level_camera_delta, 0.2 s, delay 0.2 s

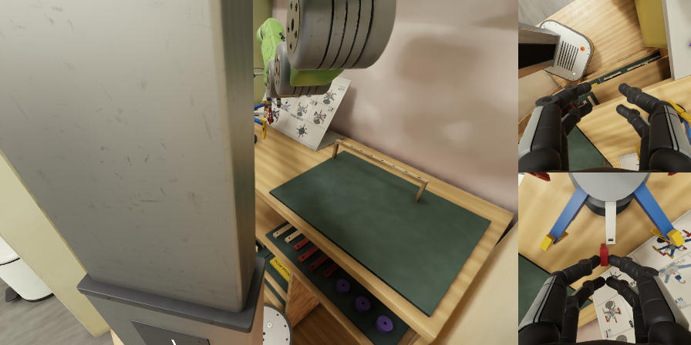R 62 384 979, 9 100 -1, 5 1 100, 8, tips 18 -12 146, 18 12 148, -18 9 146, -18 -7 146. L -207 401 712, 5 100 1, -21 0 98, 39, tips 18 27 147, 18 -27 146, -18 -27 147, -18 27 146. Base. Camera 558, 0 60 80, 100 0 0

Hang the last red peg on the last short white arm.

R498505501501500501492t500503499i500495498m500500500r500500500 L501500500500500500501t500501499i500500500m500500500r500500500 B500500500
